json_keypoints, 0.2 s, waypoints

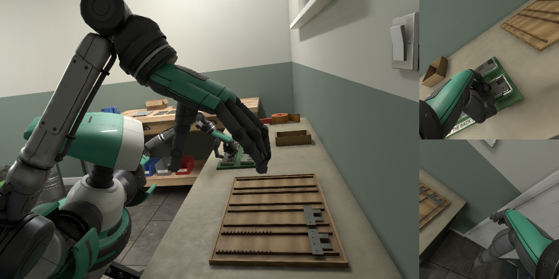R 554 -350 1174, -1 0 -100, 100 0 -1, 96, tips 15 -12 123, 21 106 124, 4 106 125, -13 107 122, -28 104 102. L 425 546 874, 0 -14 -99, -100 2 -1, 9, tips 17 -30 107, 18 -63 108, 7 -45 65, -10 -42 57, -21 -41 52. Base. Camera 628 -729 1304, -20 95 -25, 98 17 -13
{"right": {"points": [555.0, -350.3, 1294.2, 495.9, -350.1, 1174.7, 611.9, -350.1, 1173.7], "thumb": [15.0, -12.0, 123.1], "index": [21.1, 105.6, 124.2], "middle": [4.0, 106.3, 125.3], "ring": [-12.5, 106.7, 121.6], "little": [-28.1, 104.4, 102.2]}, "left": {"points": [424.4, 563.5, 993.2, 410.2, 546.5, 874.4, 439.2, 545.8, 874.5], "thumb": [17.4, -29.7, 106.8], "index": [17.7, -62.7, 108.0], "middle": [6.6, -44.8, 64.7], "ring": [-9.9, -41.7, 57.4], "little": [-21.4, -41.1, 52.1]}, "base": [0.0, 0.0, 0.000]}

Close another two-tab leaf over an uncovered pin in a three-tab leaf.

{"right": {"points": [555.1, -350.4, 1294.1, 496.0, -350.2, 1174.6, 612.0, -350.2, 1173.6]}, "left": {"points": [424.6, 563.5, 993.5, 409.6, 546.6, 874.6, 440.2, 545.8, 874.8], "thumb": [17.9, -28.1, 106.8], "index": [17.7, -64.1, 108.1], "middle": [6.6, -44.9, 64.8], "ring": [-10.0, -41.5, 57.6], "little": [-21.0, -40.5, 52.6]}}
